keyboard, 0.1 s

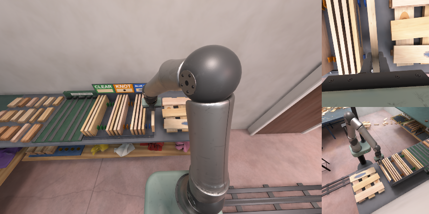R -55 556 478, -1 96 29, 100 -1 5, 15. Base. Camera 739, 0 74 67, 100 0 0

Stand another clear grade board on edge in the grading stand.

> a14 r2 w2 x15
